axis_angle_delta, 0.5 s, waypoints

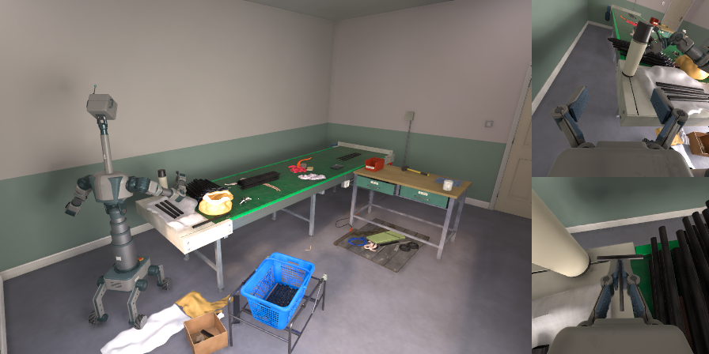R 718 -158 245, 57 55 -61, 69 -72 0, 5. L 486 277 366, 66 -72 -22, -69 -70 20, 96. Base. Camera -1755 -1422 1236, 94 13 -33, 14 -99 -1

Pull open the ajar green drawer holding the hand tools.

right position: -11.9 -6.8 14.1; rotation: 0.07 -0.12 -0.99 13.0; gripper: 0.0
left position: 0.0 -0.1 0.0; rotation: 0.85 -0.44 0.29 0.1
base: 0.0 0.0 0.0
